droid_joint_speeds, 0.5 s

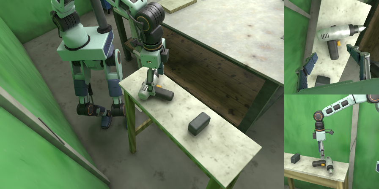R joints -51 36 9 80 -6 65 -16, 346 471 985, -1 -1 -100, -97 24 0, 104. Torso joints 342. Camera 837 547 1541, -60 -18 -78, -11 98 -14

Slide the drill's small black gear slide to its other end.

[-0.06, 0.19, -0.02, -0.21, 0.00, 0.03, 0.13, 0.24, 0.000]
